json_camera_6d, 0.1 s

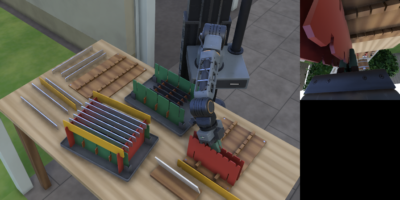R 258 185 1271, 36 84 40, 65 -53 54, 3. Base. Camera 1952, 0 -70 -71
{"arm": {"position": [0.258, 0.185, 1.271], "rotation": [-0.665, -0.067, 0.744, 0.653, -0.534, 0.536], "gripper": 0.003}, "base": [0.000, 0.000, 0.000]}

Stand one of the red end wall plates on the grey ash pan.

{"arm": {"position": [0.258, 0.172, 1.257], "rotation": [-0.666, -0.065, 0.743, 0.653, -0.532, 0.539], "gripper": 0.000}, "base": [0.000, 0.000, 0.000]}
